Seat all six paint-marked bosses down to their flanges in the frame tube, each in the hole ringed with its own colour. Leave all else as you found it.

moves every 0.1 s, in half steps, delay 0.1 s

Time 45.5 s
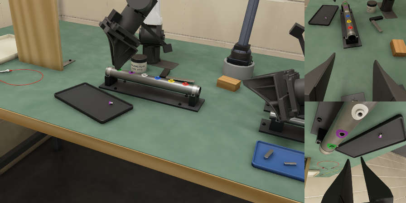C528 R476579442447584488540512409022 L559572416425545549562523575075

R499508460514506454500
R499510460513506452500
R497512461513506452500
R495514462510508452500
R495516465508508453500
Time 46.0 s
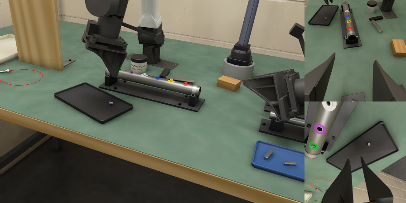C528 R476581433479598499539508408022 L559572416425545549562523575075

R496520466508510453500
R496524466508510453500
R495528469507510454500
R495530472508510455500
R496532473507510461500
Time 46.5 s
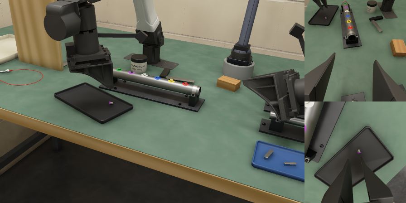C528 R475585426514599506533500406022 L559572416425545549562523575075

R496534476507508468500
R497532485507506478500
R497526492
R499522498504502492500
R498518501
